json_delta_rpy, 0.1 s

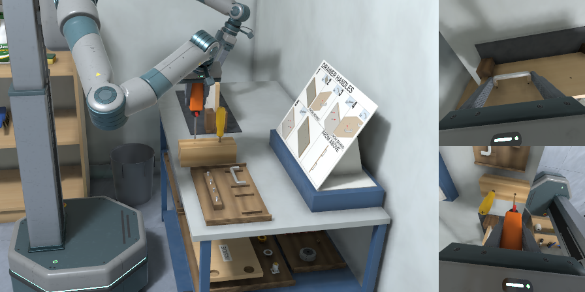R 434 -334 221, 0 50 -87, -100 0 0, 42. L 591 203 146, -42 0 -91, -1 -100 0, 105. Base. Camera 160 -1990 902, 19 87 -45, 98 -20 3

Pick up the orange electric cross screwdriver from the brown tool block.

{"right": {"grip": 0.25}, "left": {"grip": 0.75}}
